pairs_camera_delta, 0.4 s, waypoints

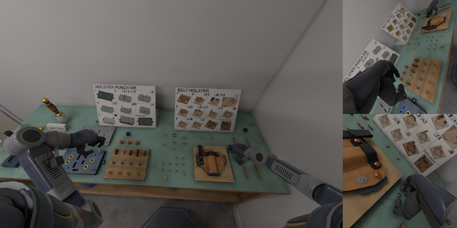R 384 262 803, 0 67 75, -26 -72 64, 13, tips 17 27 106, 17 67 107, 6 44 74, -10 40 66, -21 39 59. L -338 161 576, 0 67 75, -67 55 -50, 10, tips 17 -29 107, 18 -65 108, 6 -44 74, -10 -40 66, -22 -39 59. Base. Head 3 48. Camera 768, 0 -67 -74

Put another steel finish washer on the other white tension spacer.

R: position x=+0 y=+1 z=+0 rotation rx=-0.1 ry=-0.3 rz=+0.1 grip=-6 thumb thumb_x=+0 thumb_y=+5 thumb_z=+0 index index_x=+0 index_y=-4 index_z=+1 middle middle_x=+0 middle_y=-1 middle_z=-1 ring ring_x=+0 ring_y=+0 ring_z=+0 little little_x=+0 little_y=+0 little_z=+0 | L: position x=+0 y=+0 z=+0 rotation rx=+0.1 ry=-0.1 rz=-0.2 grip=+1 thumb thumb_x=+0 thumb_y=+0 thumb_z=+0 index index_x=+0 index_y=+0 index_z=+0 middle middle_x=+0 middle_y=+0 middle_z=-1 ring ring_x=+0 ring_y=+0 ring_z=-1 little little_x=+0 little_y=+0 little_z=+0 | base forward=+0 left=+0 turn_left=+0.0 | head pan=+0.1 tilt=+0.0
